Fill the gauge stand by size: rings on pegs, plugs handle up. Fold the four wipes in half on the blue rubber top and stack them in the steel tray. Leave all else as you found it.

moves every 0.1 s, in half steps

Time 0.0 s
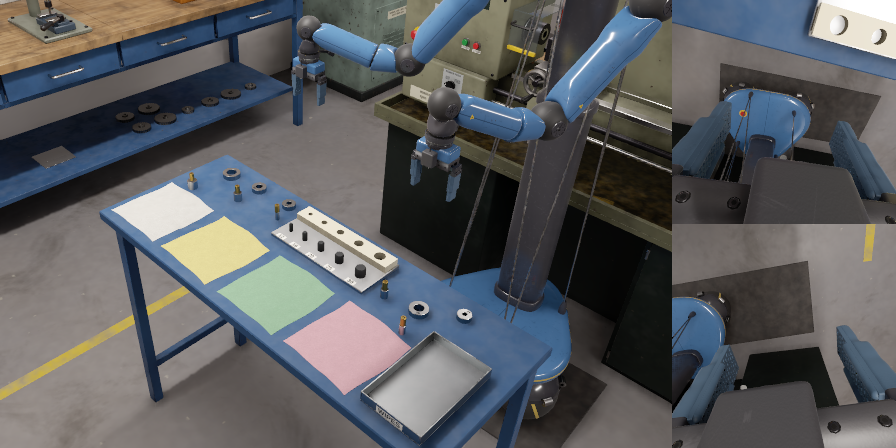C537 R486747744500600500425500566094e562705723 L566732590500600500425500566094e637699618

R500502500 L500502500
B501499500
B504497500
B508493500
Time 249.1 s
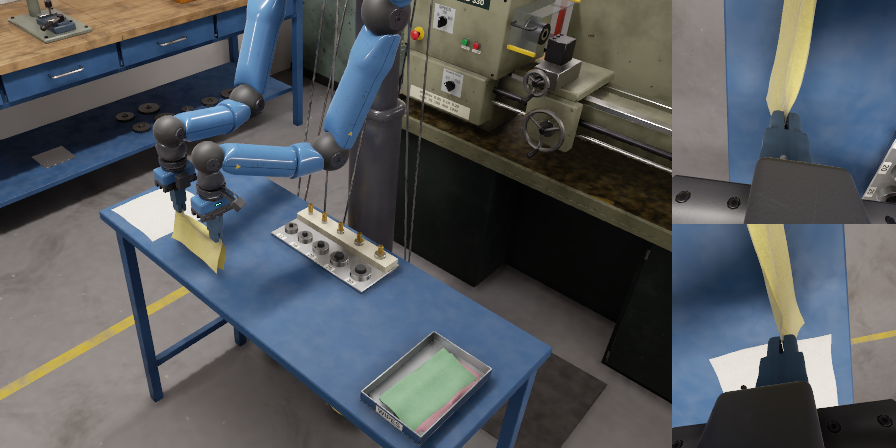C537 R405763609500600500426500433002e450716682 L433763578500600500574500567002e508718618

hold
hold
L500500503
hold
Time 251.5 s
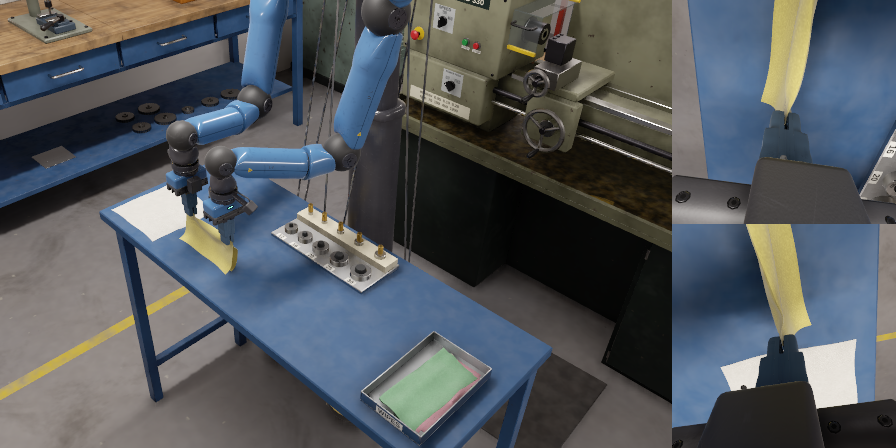C537 R411769615500600499426499433002e455720689 L439769584500600500574500567002e516721623

R523518520 L520518520
R520520517 L520520520
R520522517 L519522518
R520522517 L520524517
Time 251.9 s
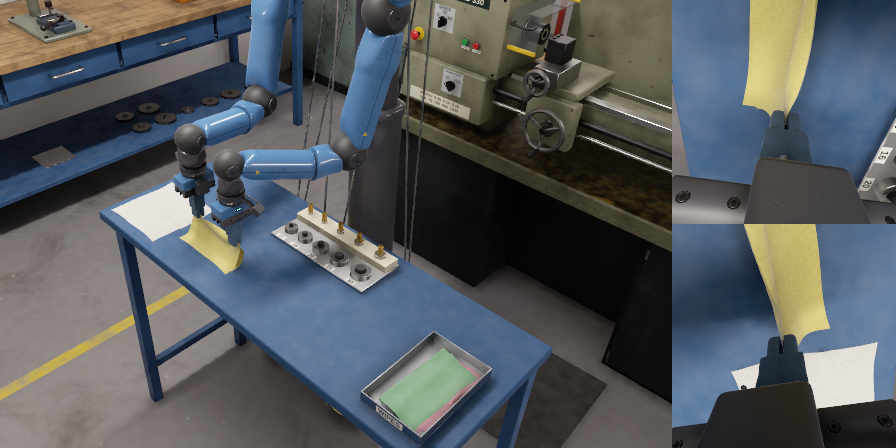C537 R415773618500600500426499433002e458722693 L443774588500600500574500567002e520723625

R520524517 L517524517
R519524515 L517524517
R517524514 L517522517
R516522512 L516520515
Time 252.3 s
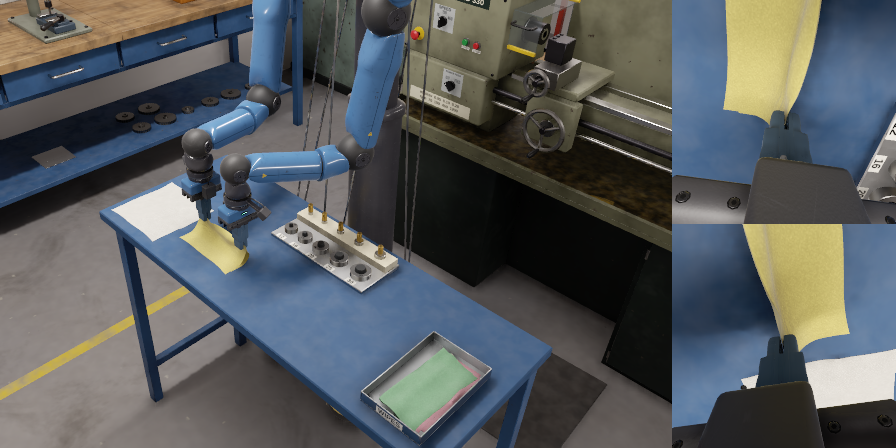C537 R418778621500600500426500433002e460723697 L446778591500600500574500567002e525724627

R513518512 L513520512
R513518512 L512520511
R512520511 L512520511
R512520511 L512520511
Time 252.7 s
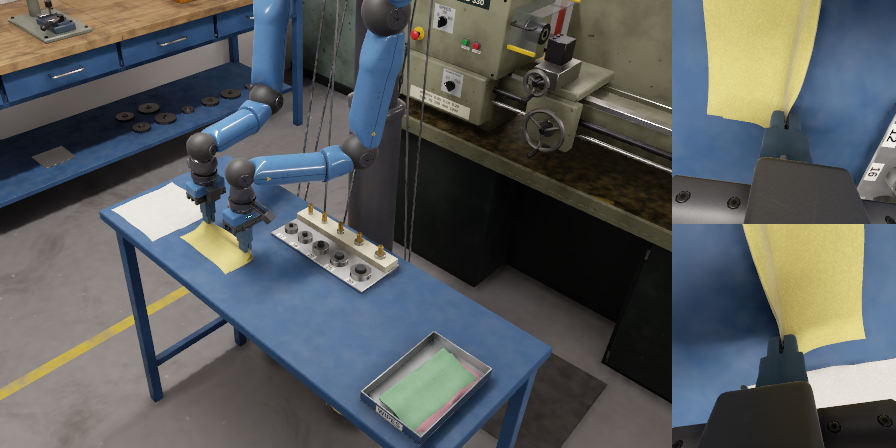C537 R420782623500600500426500432002e462723700 L448783593500600500574500567002e527724629

R514518509 L511518512
R511514506 L508514509
R507510505 L507510508
hold
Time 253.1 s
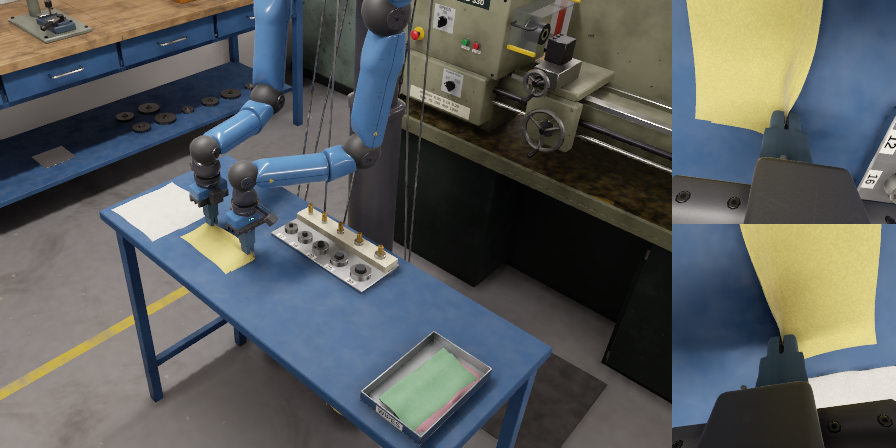C537 R421785625500600500426500433002e463724701 L449785594500600500574500567002e529724629

L503504503
R504502502
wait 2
R503504503 L503504503
R503508503 L503508503
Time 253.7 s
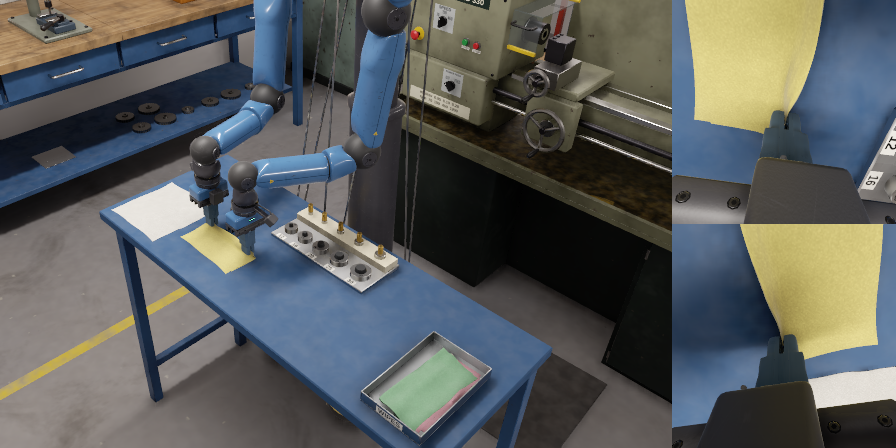C537 R421785625500600500426500432002e463724701 L449785594500600500574500567002e529724630

R503510500 L503510503
R503508500500500500512 L503508503500500500512
R503506500 L503506503
hold
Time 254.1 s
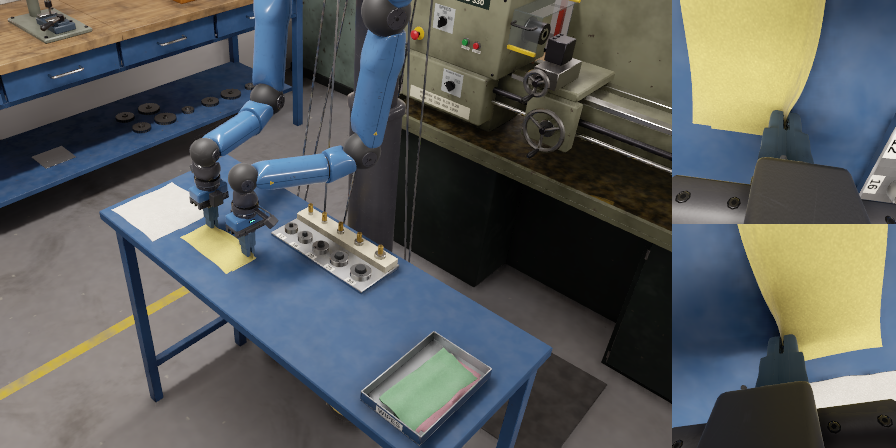C537 R421787624500600500426500433007e463724701 L450787594500600500574500567010e529724629

hold
hold
hold
R503502503500500500506 L501502502500500500506
R501502502
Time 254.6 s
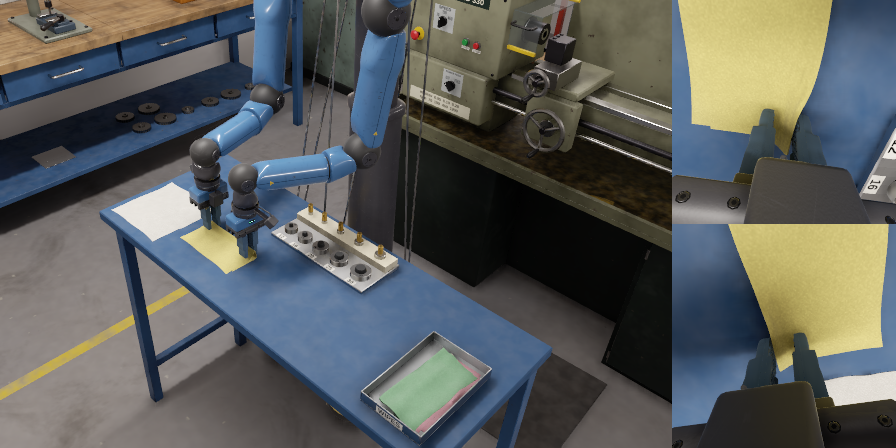C537 R421787624500600500426500433020e463724701 L449787594500600500574500567020e529724629

R502502499500500500506 L501502502500500500506
R500502497 L501502502
R499502498500500500506 L500502500500500500506
R499502498
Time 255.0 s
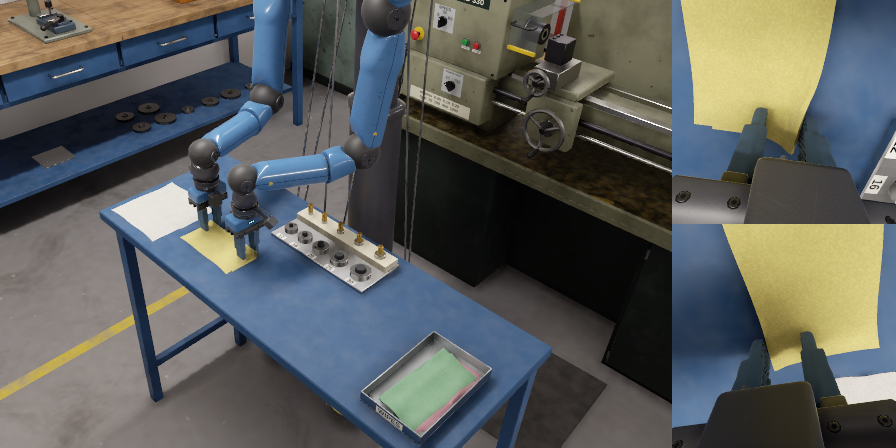C537 R421787624500600500426500433032e462724700 L449787594500600500574500567032e528724629

R499502498501500502506 L500502503500500500506
R499502498 L500502503
R499502498 L500502500
hold
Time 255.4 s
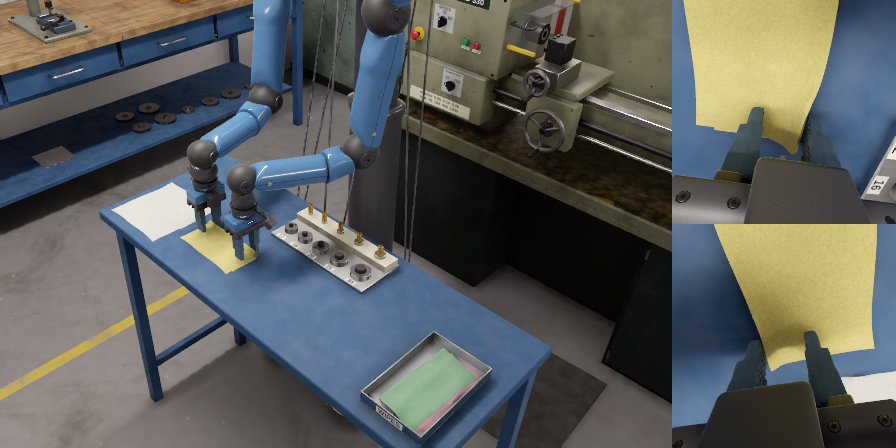C537 R420787623500600500426500433038e461723699 L449787593500600500574500567038e528724629

R503500500
hold
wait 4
L502500506
hold
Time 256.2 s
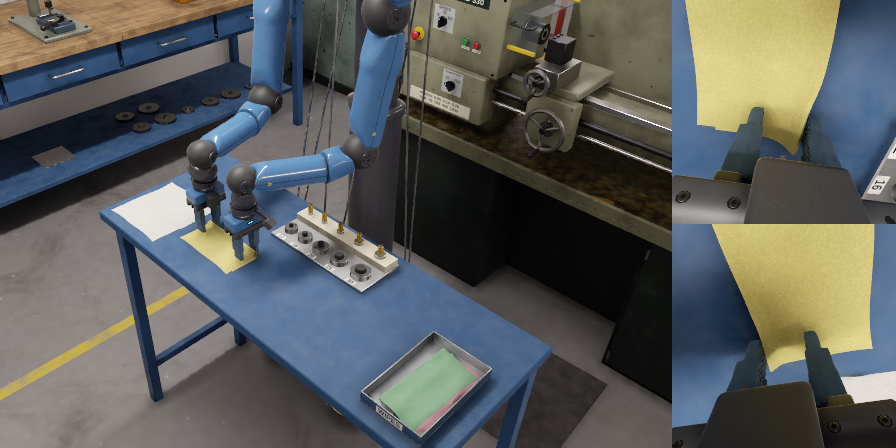C537 R420787623500600500426500433038e461723699 L449787593500600500574500567038e528724629

hold
hold
R504502502500500500494 L504504502500500500494
R505504503500500500488 L505504503500500500488
L504504505
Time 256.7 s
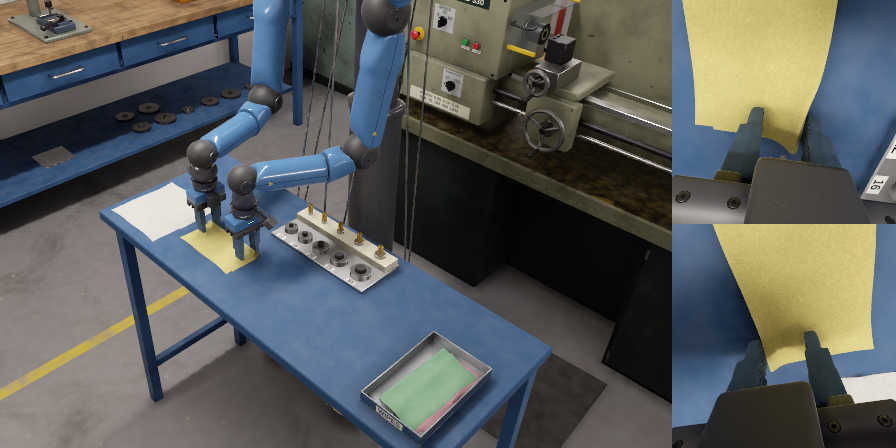C537 R420787623500600500426500433031e461723699 L449787593500600500574500567038e528724629

R507502505500500500482 L504504505498500501482
R508502506 L505504506
R508502506500500500494 L505504506500500500494
R507504505
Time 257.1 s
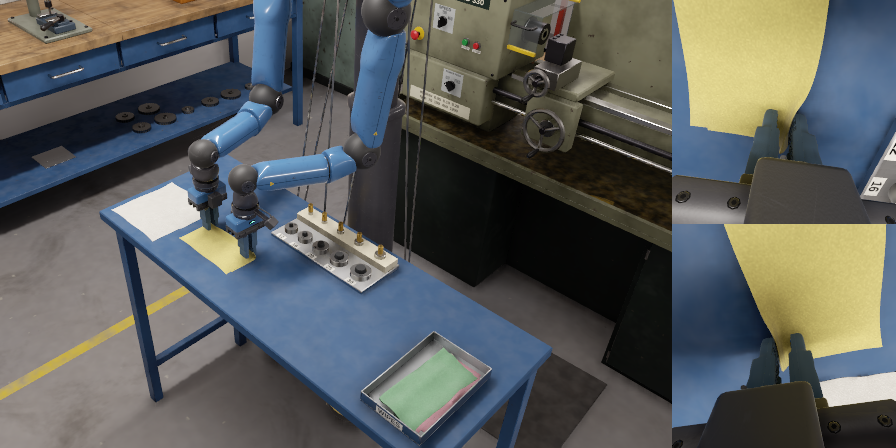C537 R421787624500600500426500433014e462723700 L450787594500600500574500568014e529724629

R507504505500498500486 L504502505500500500493
R508502506 L505502506500500500493
R508502506 L505504506500500500495
R508502506 L505504506
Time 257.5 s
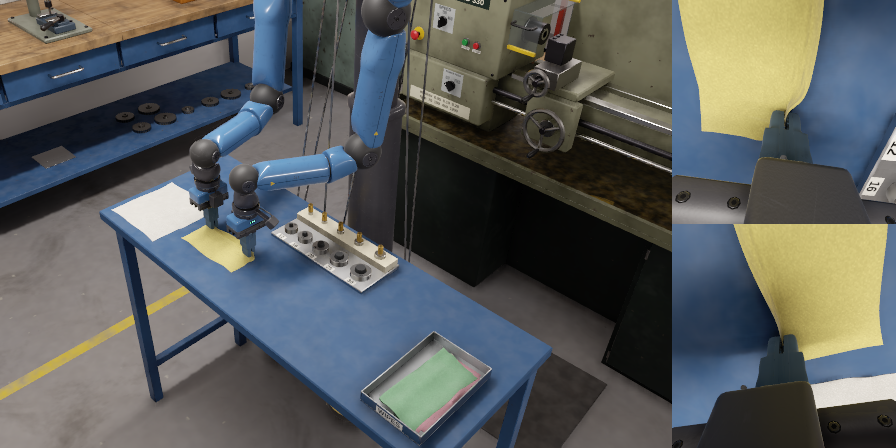C537 R421787625500600500427500432002e462724701 L450787595500600500574500568002e529724630

R507502505
R505502503
hold
hold
R500498500 L501498502
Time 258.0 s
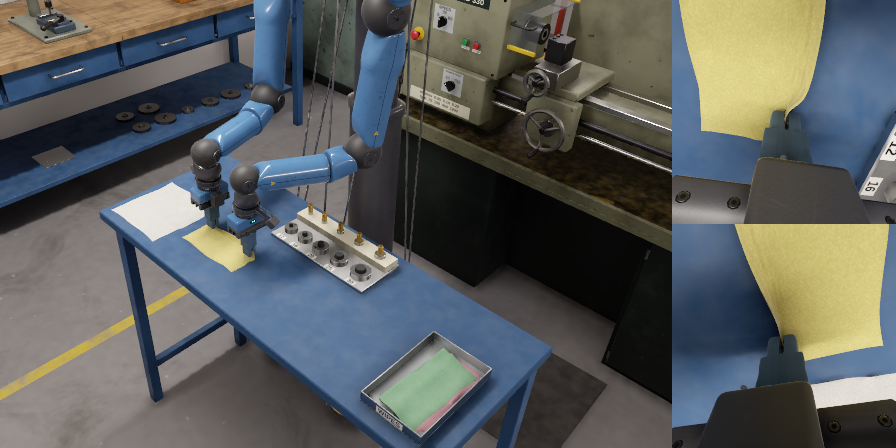C537 R422787625500600500427500432002e463724701 L450787595500600500574500568002e530725630

R499492498 L500494500
R497482497 L497484497
R495474494 L493474495
R492466491 L491466492
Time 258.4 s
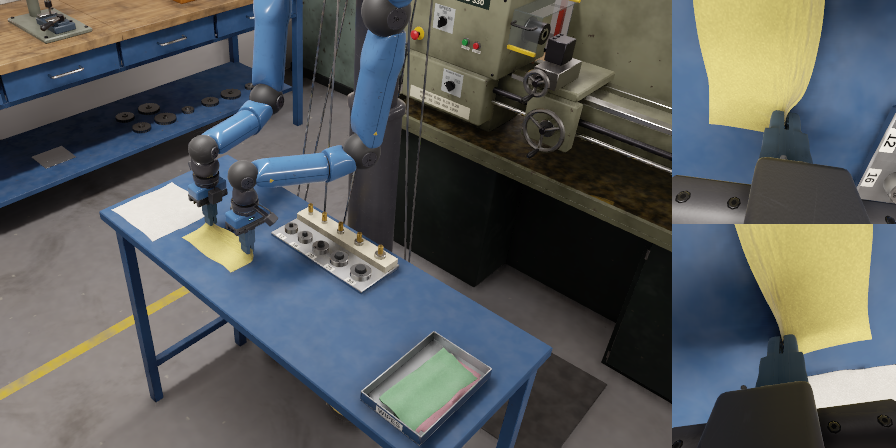C537 R421783624500600500427500432002e462724700 L449783594500600500574500568002e529724629

R491462489 L489462491
R488460489 L486460491
R487458488 L485458489
R489458488 L488458486
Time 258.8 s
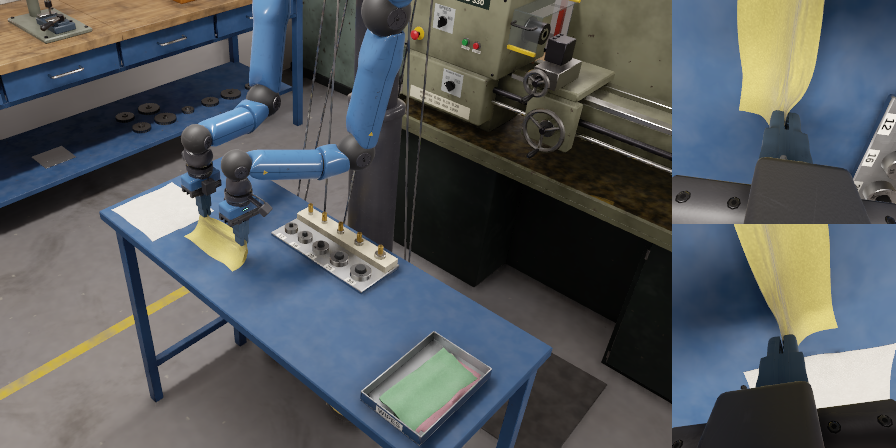C537 R417774621500600500427500432002e460723696 L446774591500600500574500568002e524724627

R491460484 L491460487
R491464481498496501500 L496464490498494501500
R490470477498488504500 L502470490498486501500
R489476472500478506500 L509476495498478504500
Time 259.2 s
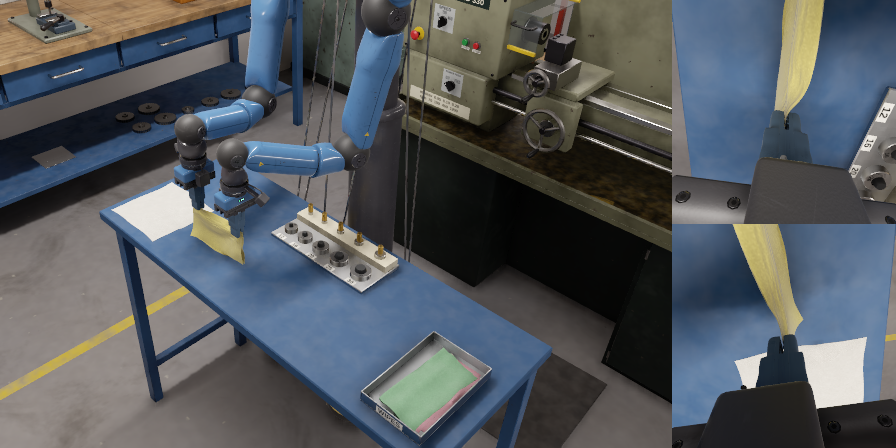C537 R415765616499600499430499429002e457721691 L444765588499600500570501571002e522723626

R488478468500472506500 L513480499498472507500
R490482467498468507500 L515484502498470507500
R491484463497468508500 L515484502498470507500
R493486461498468507500 L515486502498468507500
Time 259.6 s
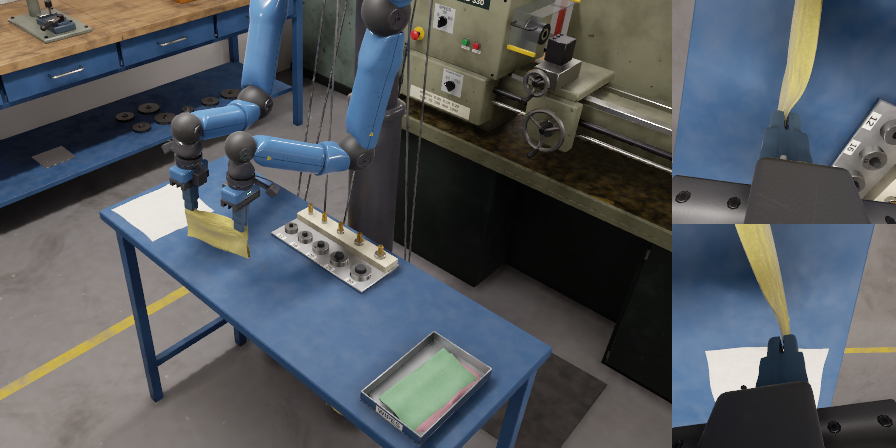C537 R412761608494600498448495415002e455719685 L447761587494600497552505585002e525724627

R494486460498468507500 L514488501500468506500
R496488456500468506500 L513490499500468506500
R497488454500468506500 L511492498501468504500
R499486453500470506500 L511494498503470503500
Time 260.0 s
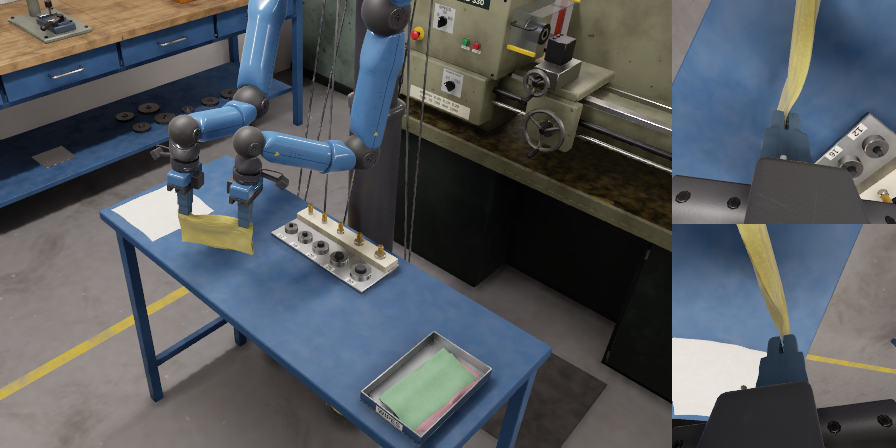C537 R410758598491599495471493405002e453715677 L450758586491599496529507595002e528724628

R499486453501470504500 L510496499503470503500
R499486456500468503500 L507498505501468502500
R500486457497468503500 L507498508503468500500
R502484456498468504500 L505500509503470500500
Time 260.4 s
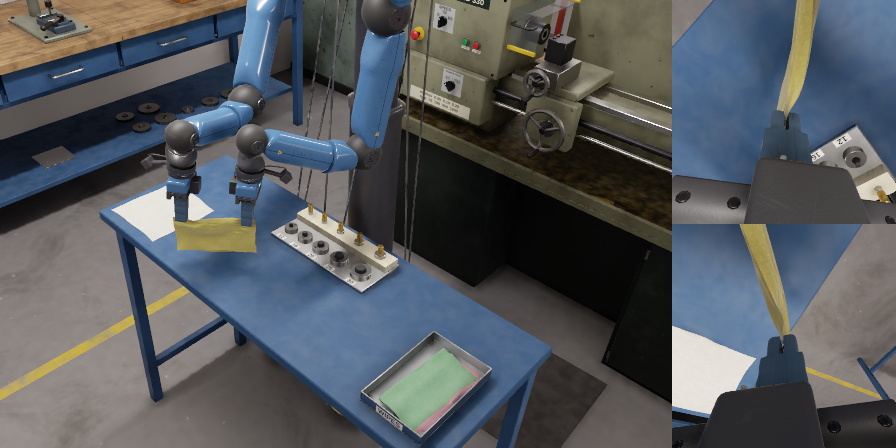C537 R410756588491599495495494400002e451710669 L451757586491599495505505600002e529724629

R502480453498470504500 L502500509504470502500
R501474449495470504500 L502500509503468503500
R502470448494468505500 L502500506501468502500
R504466446492470507500 L500502506503472500500
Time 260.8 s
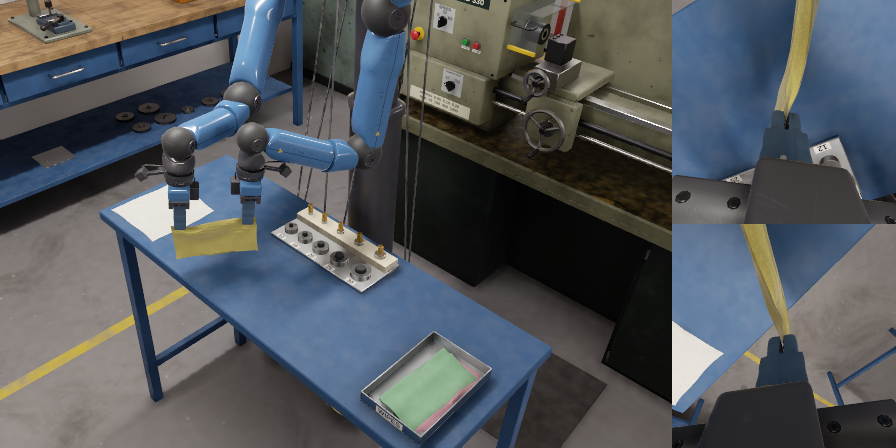C537 R410756579491599496519497402002e450705662 L451756588491599495481503598002e530724629

R504462446491472508500 L498502504504474502500
R500460452488478508500 L498502504501478502500
R500458457487484506500 L500502503501482502500
R498454462487488506500 L501502504501488502500
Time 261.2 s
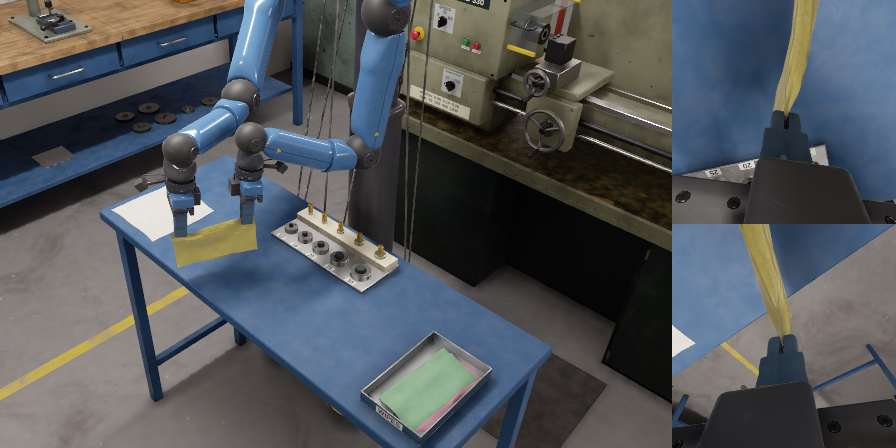C537 R412756573491599495536499407002e450700656 L450756588490599495464501593002e529724629

R495452467487492506500 L501502504500492500500
R493452471
hold
hold
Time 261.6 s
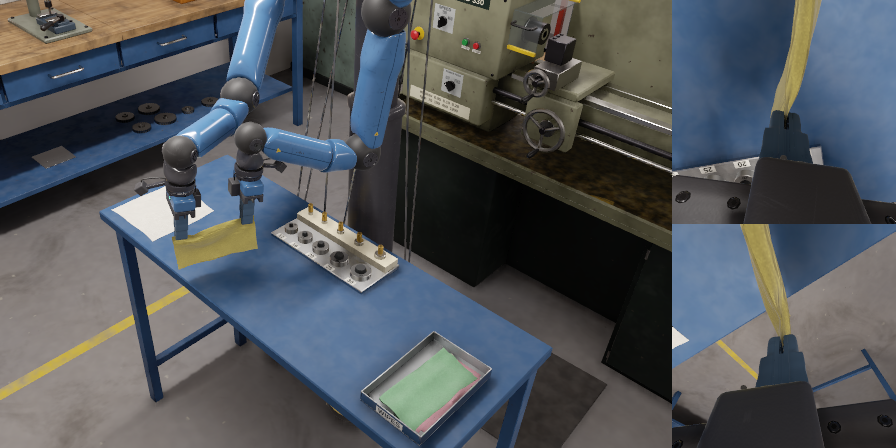C537 R412757572491600496539500408002e449699655 L450756588491599495461501592002e529724629

hold
hold
R493446474
R492444473
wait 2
